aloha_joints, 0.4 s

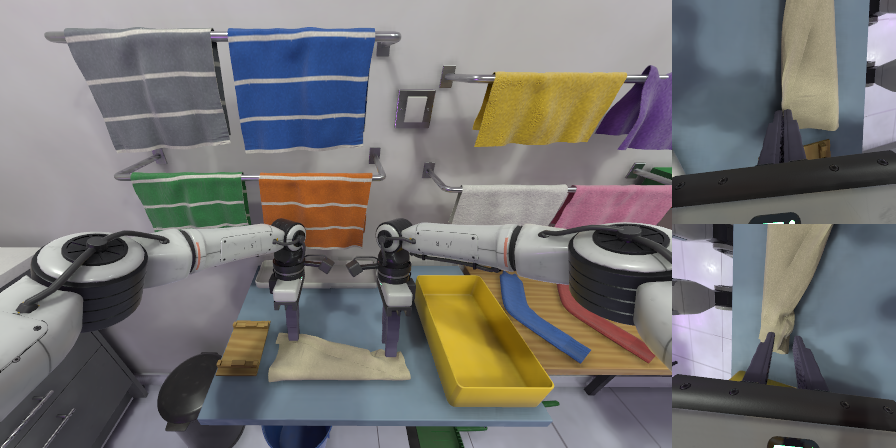R joints 89 14 -113 61 -68 82 -48, 497 -120 48, -28 -1 -96, 96 -1 -28, 29. L joints 86 7 -115 47 -67 79 -55, 538 101 30, -21 0 -98, -98 1 21, 2. Torso joints 387. Base. Head 0 32. Camera 160 0 578, 85 0 -53, 0 -100 0
[1.510, 0.120, -2.006, 0.823, -1.173, 1.381, -0.954, 0.02, 1.555, 0.253, -1.975, 1.057, -1.179, 1.426, -0.844, 0.23, 0.387, 0.000, 0.000, 0.000, -0.001, 0.557]

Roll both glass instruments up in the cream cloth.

[1.511, 0.120, -2.005, 0.824, -1.173, 1.382, -0.953, 0.00, 1.604, 0.274, -2.011, 1.129, -1.167, 1.383, -0.811, 0.23, 0.386, 0.000, 0.000, 0.000, -0.001, 0.557]
